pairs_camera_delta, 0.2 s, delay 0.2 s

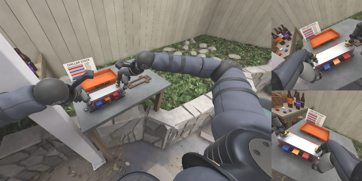R -81 -20 556, -24 81 54, -57 -57 60, 22, tips 15 22 125, 14 73 126, 6 43 74, -10 40 66, -22 39 59. L -223 48 484, 24 58 78, 57 56 -60, 21, tips 15 -21 124, 16 -72 125, 6 -44 74, -10 -40 66, -21 -39 59. Base. Camera 466, 0 -73 -69

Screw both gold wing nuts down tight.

R: position x=-27 y=-3 z=+2 rotation rx=-0.1 ry=-0.1 rz=-0.3 grip=-2 thumb thumb_x=+0 thumb_y=+0 thumb_z=+0 index index_x=+0 index_y=-4 index_z=+0 middle middle_x=+0 middle_y=-1 middle_z=+0 ring ring_x=+0 ring_y=+0 ring_z=+0 little little_x=+0 little_y=+0 little_z=-1 | L: position x=-28 y=-4 z=+4 rotation rx=-0.1 ry=-0.1 rz=+0.0 grip=-2 thumb thumb_x=+0 thumb_y=+0 thumb_z=+0 index index_x=-2 index_y=+2 index_z=+0 middle middle_x=+0 middle_y=+0 middle_z=+0 ring ring_x=+0 ring_y=+0 ring_z=-1 little little_x=+0 little_y=+0 little_z=+0
